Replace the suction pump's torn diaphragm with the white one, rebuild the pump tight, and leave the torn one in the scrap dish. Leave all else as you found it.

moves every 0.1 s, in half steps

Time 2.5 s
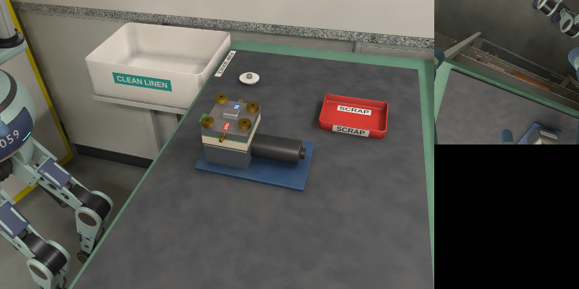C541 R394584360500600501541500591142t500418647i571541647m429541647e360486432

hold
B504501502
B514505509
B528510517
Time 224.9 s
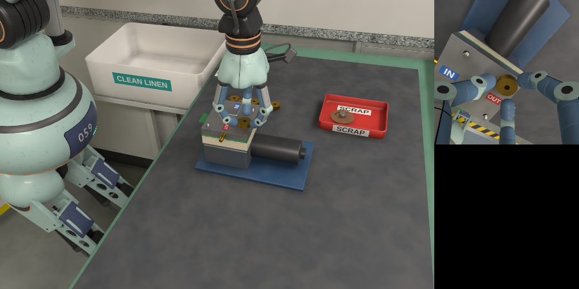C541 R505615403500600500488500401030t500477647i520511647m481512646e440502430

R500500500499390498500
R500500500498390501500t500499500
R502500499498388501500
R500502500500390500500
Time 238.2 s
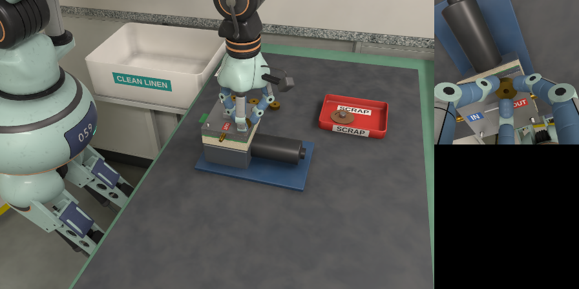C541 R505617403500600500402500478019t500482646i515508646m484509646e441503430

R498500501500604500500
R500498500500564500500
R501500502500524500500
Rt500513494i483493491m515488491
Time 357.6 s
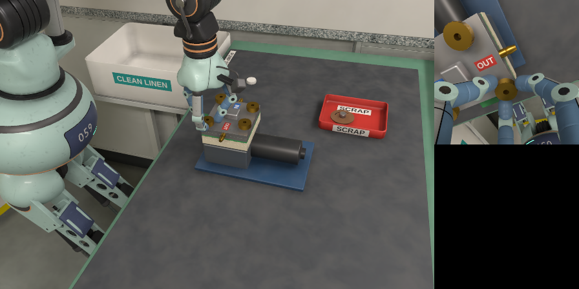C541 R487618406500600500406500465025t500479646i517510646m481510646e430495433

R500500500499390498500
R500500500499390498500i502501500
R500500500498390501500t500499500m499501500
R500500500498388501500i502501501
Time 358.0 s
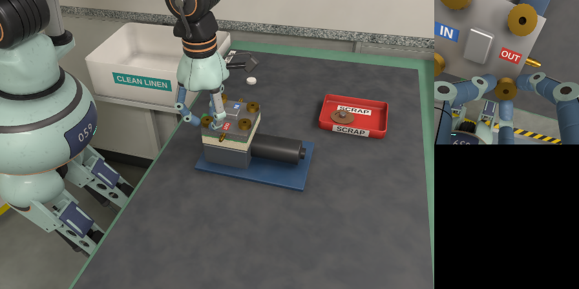C541 R487618406500600500462500407027t500478646i518511646m480510646e430495433

R500500500500388500500t500498501i502501501
R500500500500390500500
R500500500500392500500
R500500500500388500500
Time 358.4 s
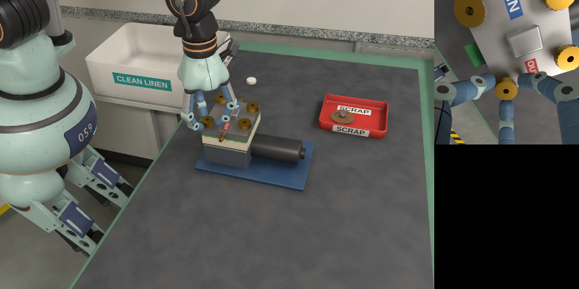C541 R487618406500600500544500410030t500476647i520512647m480511646e430495433

R500500500498390501500
R500500500498390501500
R500500500500390500500
R500500500500390500500
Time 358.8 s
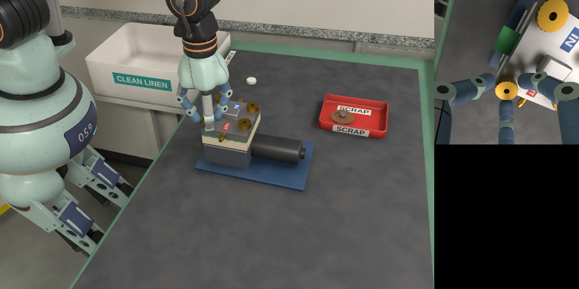C541 R487618406500600500596500472031t500476647i520512647m480511646e430495433

R500500500500390500500
R500500500498388501500
R500500500498390501500
R500500500500390500500
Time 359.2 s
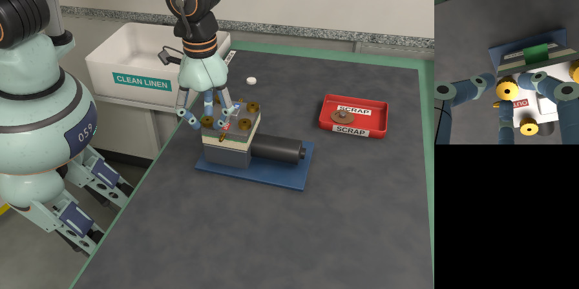C541 R487618406500600500585500552031t500476647i520512647m480511646e430495433

R500500500500390500500
R500500500500390500500
R500500500500390500500
R500500500500388500500
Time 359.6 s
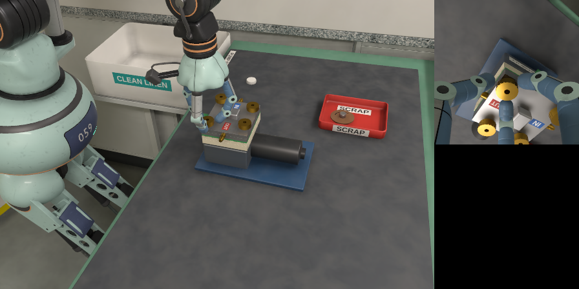C541 R487618406500600501529500596031t500476647i520512647m480511646e430495433

R500500500499390498500
R500500500499390498500
R500500500498390501500
R500500500498396501500
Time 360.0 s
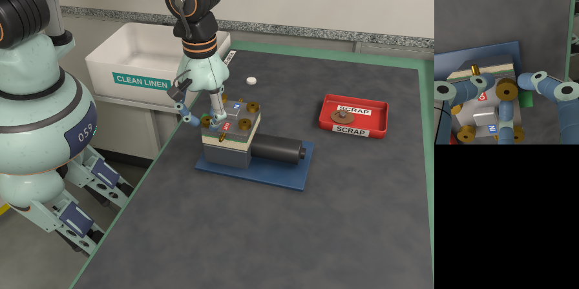C541 R487618406500600500448500585031t500476647i520512647m480511646e430495433

R500500500500436500500
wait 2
R500500500500500500500
hold
Rt500506500i495497500m504499501
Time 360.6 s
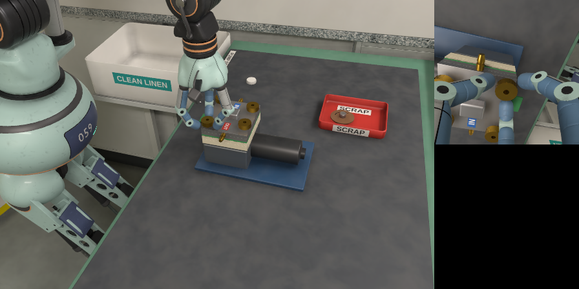C541 R487618406500600500419500559031t500476647i520512647m480511646e430495433

hold
R500500500500502500500t500506500i495497500m504498501
R500500500500504500500t500501500i495497500m505497500
R500500500500512500500t500504498i495497498m505497498
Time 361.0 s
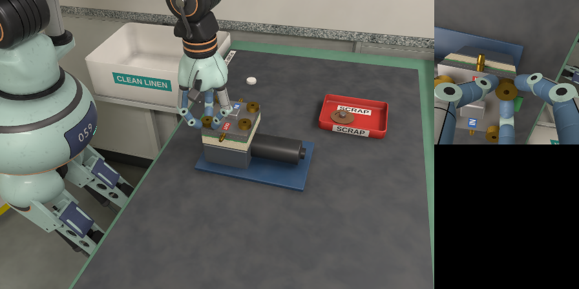C541 R487618406500600500420500560022t500481648i516509648m483510648e430495433

R500500500500550500500t500510495i488493493m512493493
R500500500500590500500t500517492i481490488m519489488
R500500500500608500500t500518491i479489487m520487487
R500500500500610500500
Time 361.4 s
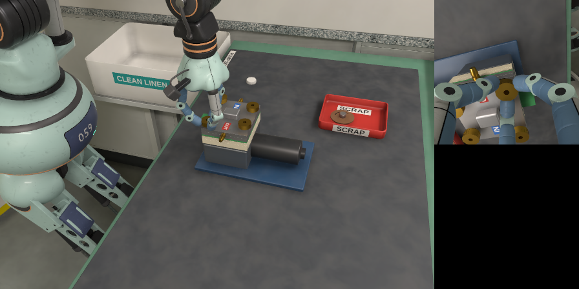C541 R487618406500600500465500594019t500483646i515508647m485510647e430495433

R500500500500610500500t500516492
R500498500500612500500
R502498499500612500500
R502500499502608499500
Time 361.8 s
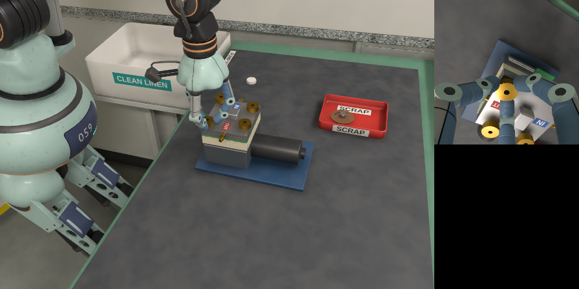C541 R487618406500600500536500593019t500483646i515509647m484510646e430495433

R502498499502610499500
R502498499500610500500
R502500499500610500500
R502498499500612500500
